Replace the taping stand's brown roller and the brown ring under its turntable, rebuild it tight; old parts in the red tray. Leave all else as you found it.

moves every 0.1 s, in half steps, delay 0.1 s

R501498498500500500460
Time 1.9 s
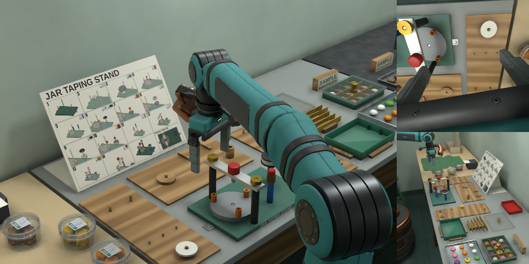C528 R507692572500600500441500419110

R512498508500498500460
R532500525500496500460
R561504550500494500460
R588508572500490500472
R607512587500488500500
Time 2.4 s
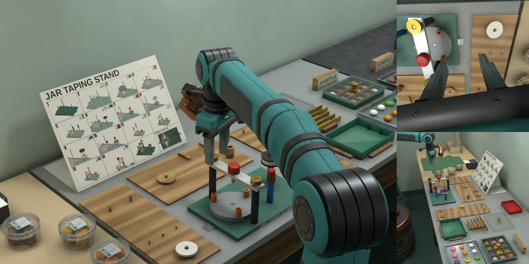C528 R512693576500600500443500418042

R619512595502488501500
R623512598502488501500
R625512598502486499500
R619516595501486498500
R611524588501486498500
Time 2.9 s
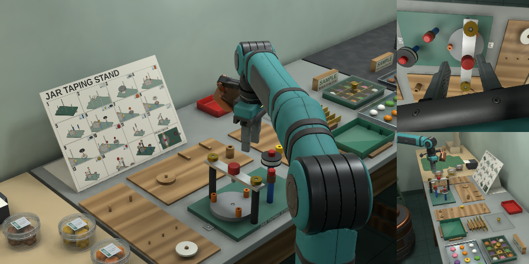C528 R534696596499600500450500413042

R589542570501488498500
R558564545501488498500
R529574522502490499500
R512574508
R504556501502494501500
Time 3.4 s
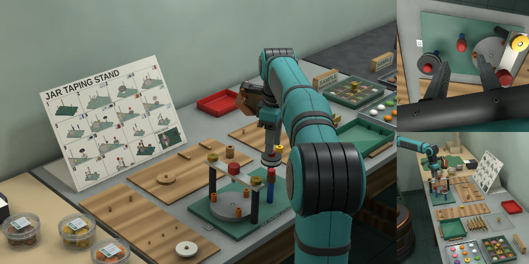C528 R548706608500600500457500410042

hold
R501514496500498500500
hold
hold
hold
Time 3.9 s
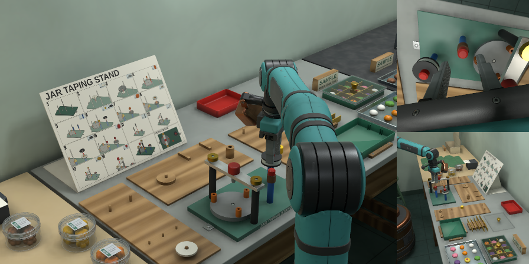C528 R548712608500600500459500409042

hold
hold
R499494496
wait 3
R501500498
R501514498
R502532499
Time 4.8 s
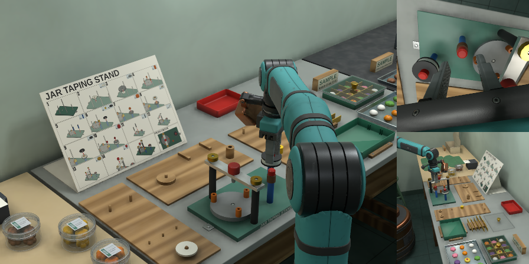C528 R548712607500600500459500409042

R502546499
R502552499
R501548498
R501540498
R501528498
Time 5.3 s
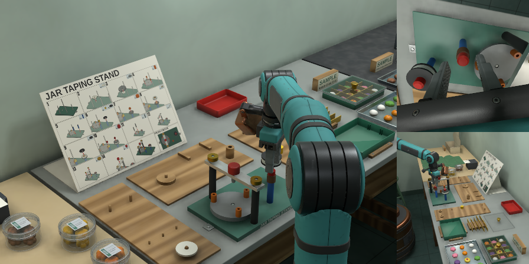C528 R549720608500600500459500409042

hold
hold
hold
R499498498500500500460
R499498498500500500460
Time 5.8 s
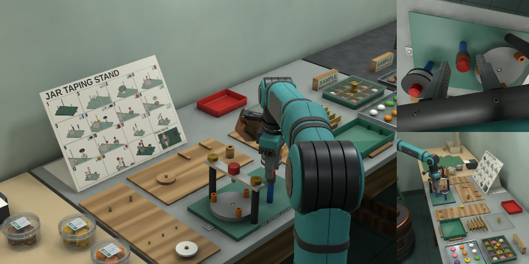C528 R549724608500600500459500409042

R499498498500500500462
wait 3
R501488496
R501480496
R501470496
R501462496
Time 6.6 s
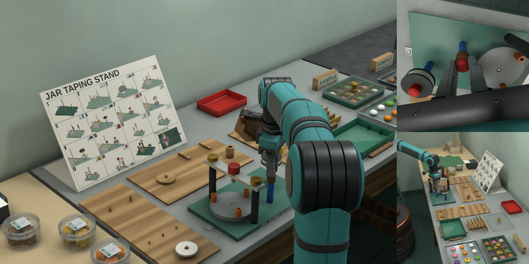C528 R548724608500600500459500409019

R501460496
R501470498
R500478500
hold
hold
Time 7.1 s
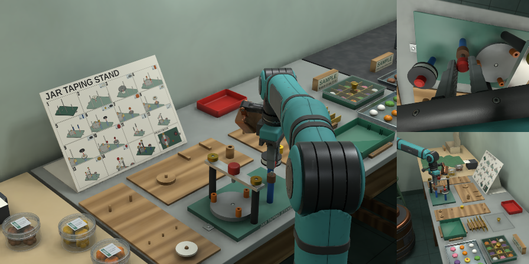C528 R548718608500600500459500409019

hold
hold
R482496522
R462496548
R434498584
R415498607
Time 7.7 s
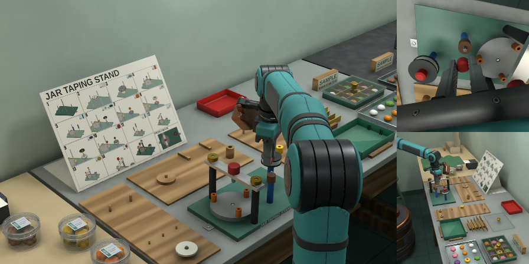C528 R545717612500600500459500409019

R404498625
R398498632
R395500633
R396506631
R406538615
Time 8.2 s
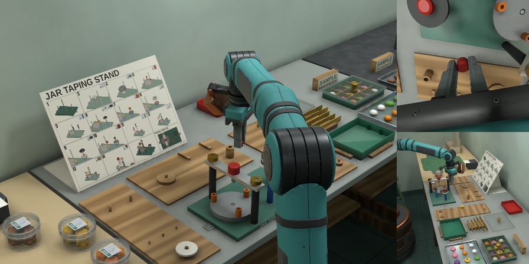C528 R526717637500600499459500409019

R424574595
R450608561
R475622532
R491614510
R498596501
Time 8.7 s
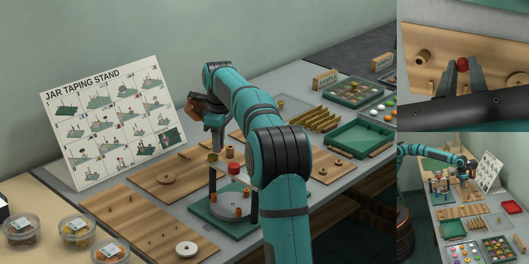C528 R514734652500600499459500409019

R501574498
R501556498
R501534498
hold
hold
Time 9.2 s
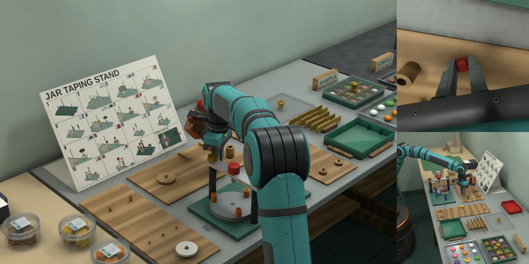C528 R514748652500600500459500409019

hold
hold
R501496498500500500524
hold
hold
hold
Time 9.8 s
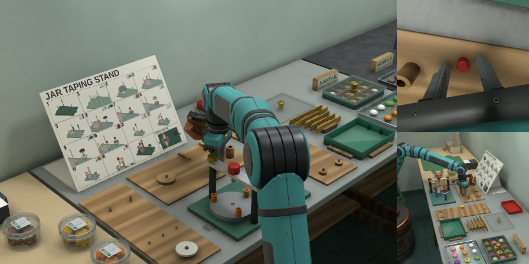C528 R514748652500600500459500409043

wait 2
R499464496
R501430496
R505384489
R516358478
R536356450
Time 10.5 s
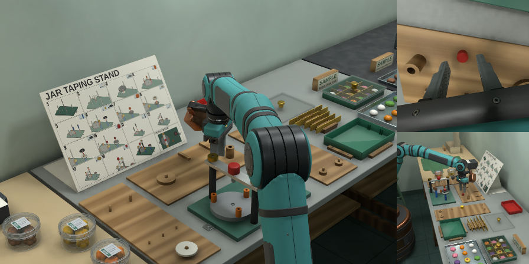C528 R514737652500600500459500409043

R559370421
R581408392
R597442373
R604472362
R607488357
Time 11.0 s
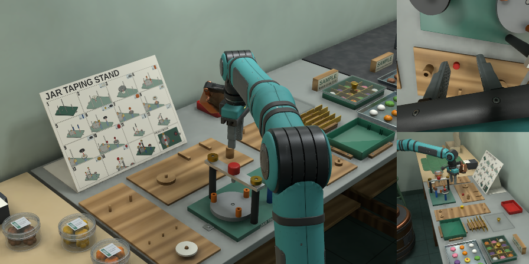C528 R527717635500600500459500409043

R605496359
R601504366
R576530396
R550556431
R524568465
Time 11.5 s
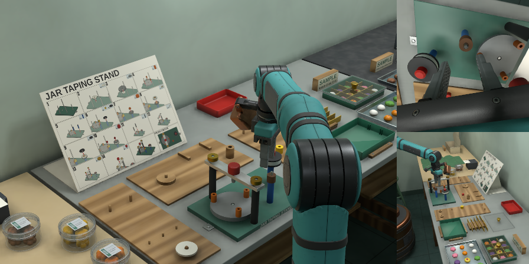C528 R546719610499600500459500409043

R511562484
R504540493
R501522496500500500460
R501508498500500500460
R501500498502500501460
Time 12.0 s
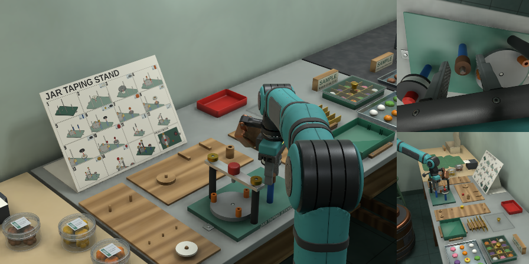C528 R549729607500600500459500409041

R501498498
hold
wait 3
R501482498
R501464498
R501446498
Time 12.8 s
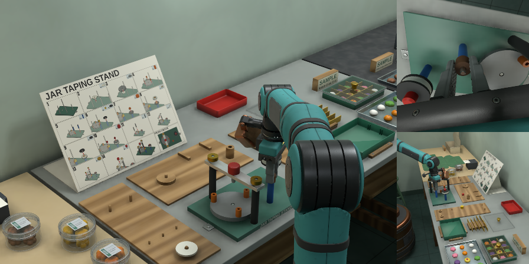C528 R549729608500600500459500409021

R501438496
R499432496
R501426498
R501428498
R501438498
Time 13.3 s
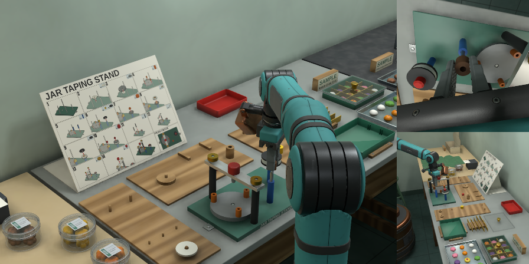C528 R549719608500600500459500409021

R501456498
hold
hold
hold
hold
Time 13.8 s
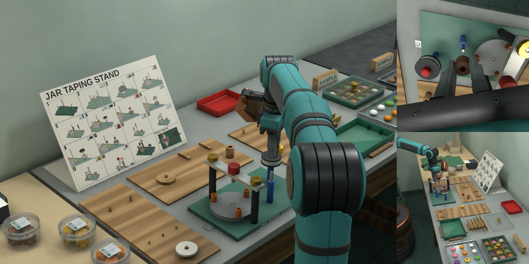C528 R549709608500600500459500409021

hold
B500496500
B499488500
B499479500
B499470500
B499463500
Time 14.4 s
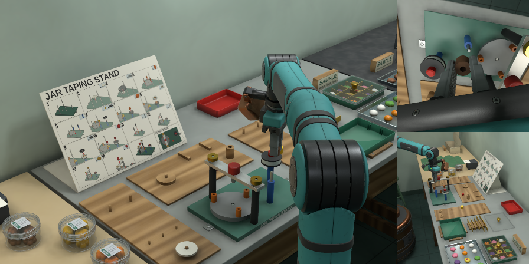C528 R551709611500600500459500409021

B498455500
B497449500
B497442500
B497437500
B497433499
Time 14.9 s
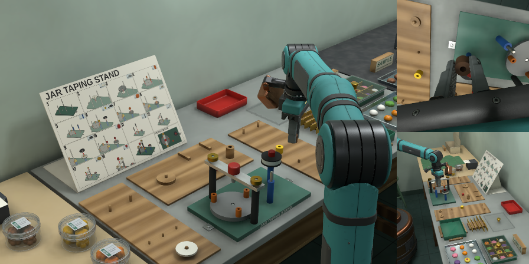C528 R565709628500600500459500409021

B497431499
R499496496 B497428500
B497427500
B497427500
B497428499
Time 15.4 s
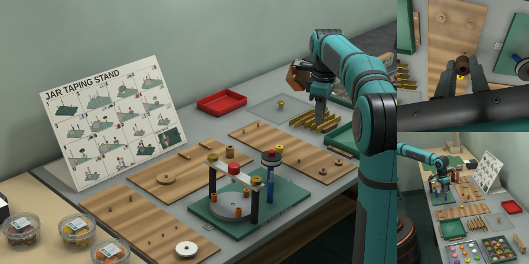C528 R590709659500600500459500409021

B497430500
B497434500
B497439500
B497444499
B498449500
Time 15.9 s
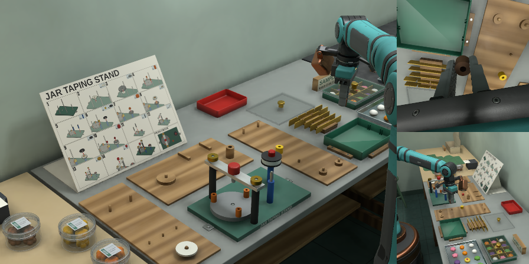C528 R612709687500600500459500409021

B498456500
B499464500
B499472500
B499480500
B499489500
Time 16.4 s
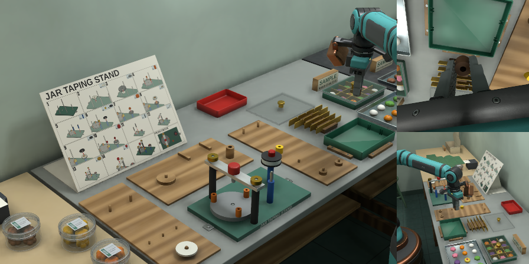C528 R625709703500600500459500409021

hold
hold
hold
hold
R475498514500490500500
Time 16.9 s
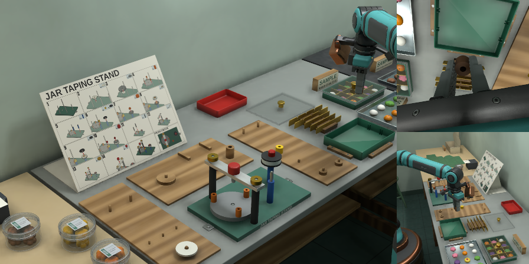C528 R627709705500600500459500409021

R448496530500480500500
R411498553500466500500
R388498569500456500500
R371498579500450500500
R361498584500446500500
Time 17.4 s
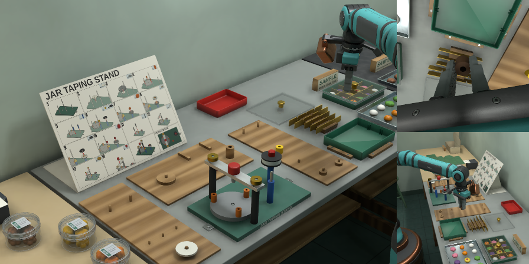C528 R617709712500600500473500404021

R359498586502444501500
R359498586501444502500
R359498586501444502500
R359498586499444502500
R357498585500444500500
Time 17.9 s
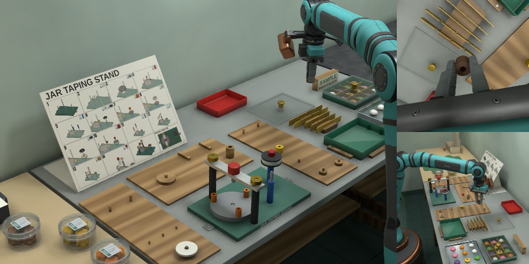C528 R589709729500600500510500400021

R357498585500444500500
R359498586502446501500
R359498586502446501500
R359498586500444500500
R359500586500444500500
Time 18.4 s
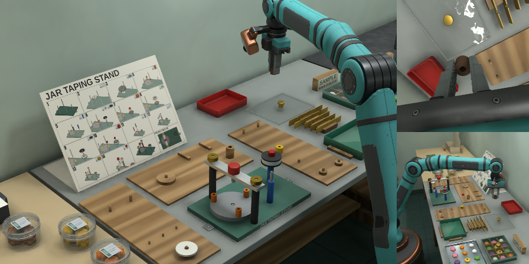C528 R561709747500600500546500411021

R361504584500444500500
R366514582500444500500
R384542570500440500500
R404572557499438502500
R438586537499446502500
